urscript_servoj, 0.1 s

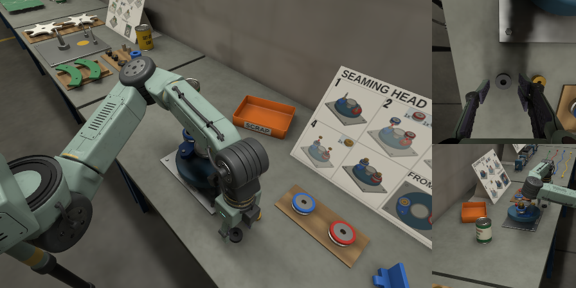R joints -26 106 78 126 -110 -90 -8, 510 -239 41, 0 0 -100, 100 -6 0, 56. Torso joints 612. Base. Camera 300 -393 596, 49 50 -72, 70 -71 -2
servoj([-0.4590, 1.8464, 1.3619, 2.2059, -1.9126, -1.5664, -0.1437])
rq_move(136)
set_torso([0.612])
set_base([0.000, 0.000, 0.0000])

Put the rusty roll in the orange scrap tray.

servoj([-0.5263, 1.8716, 1.2710, 2.1613, -1.9856, -1.6364, -0.0635])
rq_move(125)
set_base([0.000, 0.000, 0.0001])
